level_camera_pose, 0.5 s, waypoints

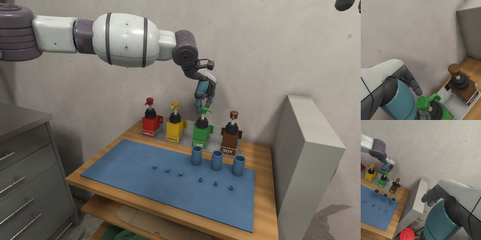R 175 -37 208, 0 100 0, 46 0 89, 119, tips 21 -14 152, 30 130 154, 6 130 155. L 99 288 712, -1 100 0, -61 0 -79, 23, tips 21 -27 153, 22 -88 154, 9 -54 93. Camera 472, 1 44 90, 100 -2 0
R544491302500600500546500589119t500500500i500500500m500500500 L525572428499600500439500421023t500500500i500500500m500500500

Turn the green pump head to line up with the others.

L525574428500600500439500421024
